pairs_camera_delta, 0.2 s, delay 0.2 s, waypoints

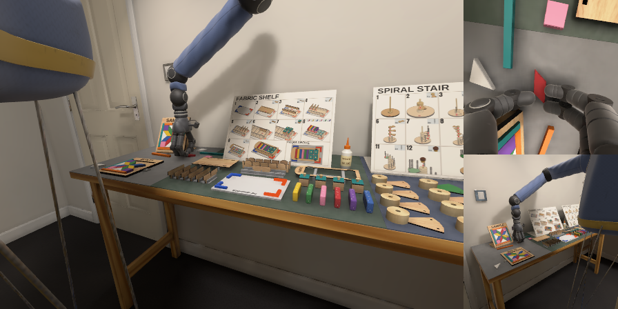R -218 2 983, 5 96 26, -37 26 -89, 13, tips 0 -21 159, 15 15 160, -15 15 160. Camera 254, -5 -96 -26

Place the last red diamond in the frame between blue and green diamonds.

position x=-1 y=-2 z=+0 rotation rx=-0.2 ry=-0.5 rz=-0.5 grip=-13 thumb thumb_x=+0 thumb_y=+5 thumb_z=-2 index index_x=+0 index_y=-5 index_z=-2 middle middle_x=+0 middle_y=-3 middle_z=-2
